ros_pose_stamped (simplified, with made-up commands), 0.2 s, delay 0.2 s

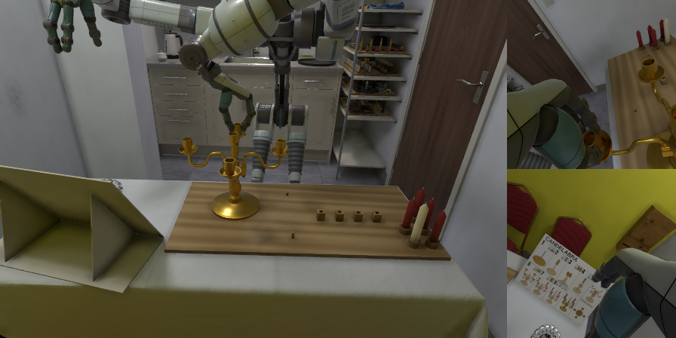R 604 -509 484, 0 0 -100, 100 0 0, 119, tips 21 -14 152, 30 130 154, 6 130 155. L 488 -102 236, 4 1 -100, 44 -90 1, 18, tips 21 -39 152, 34 -77 154, 8 -78 154. Base. Camera 1419 96 565, -88 -14 -46, -16 99 1
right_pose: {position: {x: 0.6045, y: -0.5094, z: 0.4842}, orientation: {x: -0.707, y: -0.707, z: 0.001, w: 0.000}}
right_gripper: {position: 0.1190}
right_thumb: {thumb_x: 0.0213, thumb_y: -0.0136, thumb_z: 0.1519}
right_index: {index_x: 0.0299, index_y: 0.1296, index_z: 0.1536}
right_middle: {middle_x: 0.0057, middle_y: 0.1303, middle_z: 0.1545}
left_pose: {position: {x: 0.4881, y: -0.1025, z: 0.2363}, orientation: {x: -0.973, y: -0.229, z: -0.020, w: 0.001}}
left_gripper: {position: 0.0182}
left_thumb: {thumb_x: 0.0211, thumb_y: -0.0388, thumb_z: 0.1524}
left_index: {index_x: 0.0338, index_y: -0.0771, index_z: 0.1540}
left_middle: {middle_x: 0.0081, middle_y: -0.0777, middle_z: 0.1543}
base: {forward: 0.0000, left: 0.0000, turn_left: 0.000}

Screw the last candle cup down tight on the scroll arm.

right_pose: {position: {x: 0.6046, y: -0.5092, z: 0.4842}, orientation: {x: -0.707, y: -0.707, z: 0.001, w: 0.000}}
right_index: {index_x: 0.0300, index_y: 0.1295, index_z: 0.1536}
right_middle: {middle_x: 0.0057, middle_y: 0.1302, middle_z: 0.1545}
left_pose: {position: {x: 0.4886, y: -0.1016, z: 0.2365}, orientation: {x: -0.941, y: -0.337, z: -0.020, w: -0.001}}
left_gripper: {position: 0.0221}
left_thumb: {thumb_x: 0.0210, thumb_y: -0.0364, thumb_z: 0.1519}
left_index: {index_x: 0.0340, index_y: -0.0797, index_z: 0.1540}
left_middle: {middle_x: 0.0080, middle_y: -0.0803, middle_z: 0.1543}
base: {forward: 0.0000, left: -0.0001, turn_left: 0.000}
